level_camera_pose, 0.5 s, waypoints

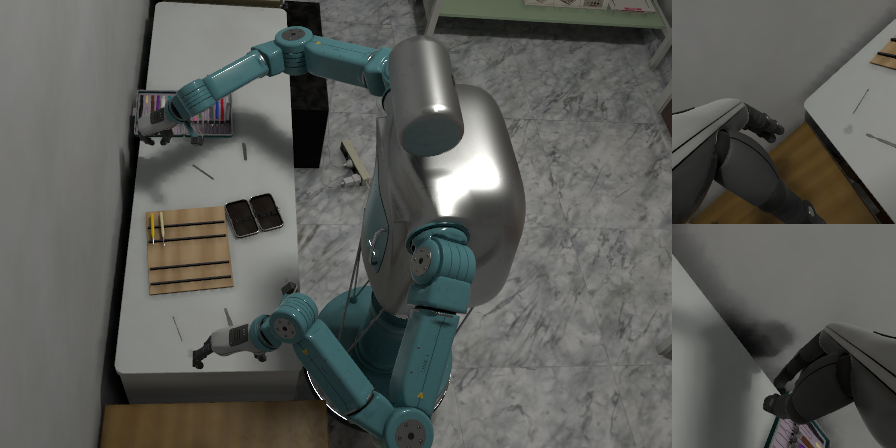R -275 1354 1154, -2 96 27, -99 1 -10, 4, tips 15 33 125, 16 60 125, 6 44 74. L -41 1265 550, 0 100 0, 100 0 9, 96, tips 15 12 123, 21 -106 124, 4 -106 125. Base. Camera 1598, 10 82 57, 99 -13 0
R431838538498596527401501490004t500500500i500500500m500500500 L490816388500600500600500509096t500500500i500500500m500500500 B500500500

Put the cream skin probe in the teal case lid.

R440838490500600503402501479004i499500500
